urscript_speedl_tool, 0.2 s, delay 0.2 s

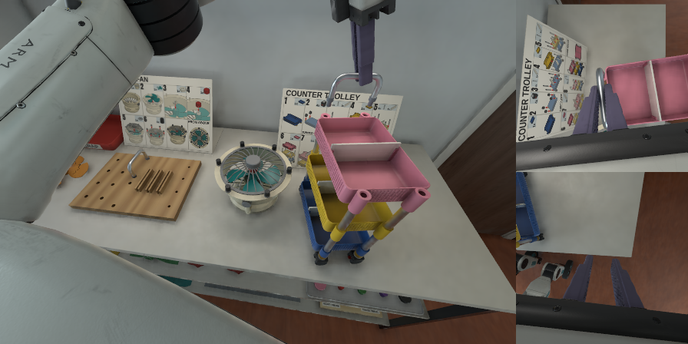R 544 255 179, 0 100 0, 98 0 -22, 32. L 225 175 434, 40 92 1, 4 0 -100, 11. Base. Head 23 48. Camera 599, 0 74 67, 100 0 0

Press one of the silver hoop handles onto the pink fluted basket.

speedl(in_tool([0.000, 0.000, 0.000, 0.00, 0.00, 0.00]), a=5) # right
rq_move(190) # right
speedl(in_tool([-0.023, 0.003, 0.055, 0.01, 0.02, -0.02]), a=5) # left
rq_move(255) # left
set_base([0.000, 0.000, 0.00])
set_head([0.00, 0.00])
